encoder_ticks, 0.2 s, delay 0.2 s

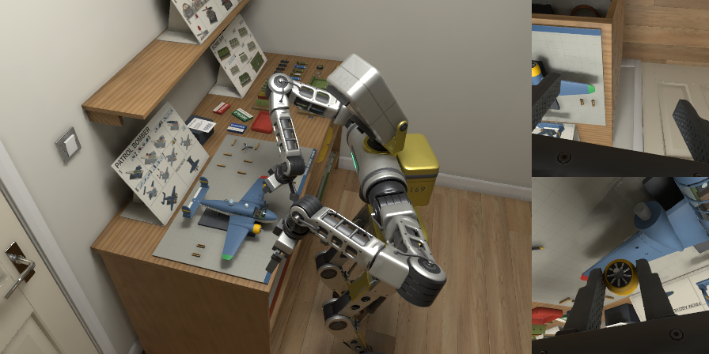R joints 110 17 -119 125 -102 92 -25, 372 -131 123, 37 -43 -82, 76 65 0, 31. L joints -8 107 29 128 111 -76 15, 359 281 271, 29 -17 -94, 50 86 0, 110. Torso joints 388. Base. Camera 400 1031 1228, -1 -74 -67, -100 4 -3
3301,2246,699,3468,887,3096,1761,31,1955,3266,2376,3502,3308,1186,2214,110,388,0,0,2048

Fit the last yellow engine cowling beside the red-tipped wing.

3263,2081,599,3562,642,3098,1781,0,1953,3266,2376,3502,3308,1188,2214,110,389,0,0,2048
